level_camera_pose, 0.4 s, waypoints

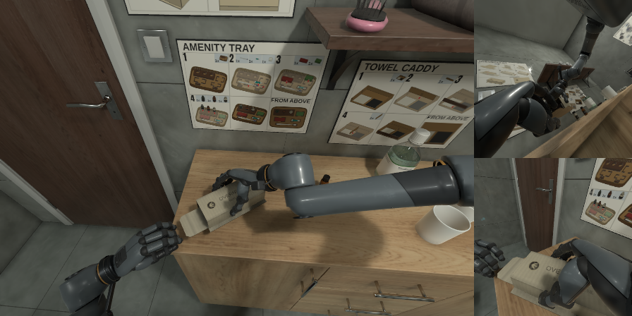R -29 492 325, -45 85 -27, -53 -1 85, 70, tips 17 7 123, 28 94 125, 6 95 124, -17 94 121. L -166 544 222, 81 40 43, -34 91 -22, 15, tips 17 -38 123, 26 -76 124, 6 -63 125, -15 -77 121. Base. Camera 1386, 0 71 71, 100 0 0
R493623331455585473447499585070t500500500i500500500m500500500r500500500 L459636305581540543466591478015t500500500i500500500m500500500r500500500 B500500500

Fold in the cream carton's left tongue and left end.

R493623331455585473448499585055t502526497i499485501m500493500r500497500 L459636309581541541465591478015m500499500r500499500
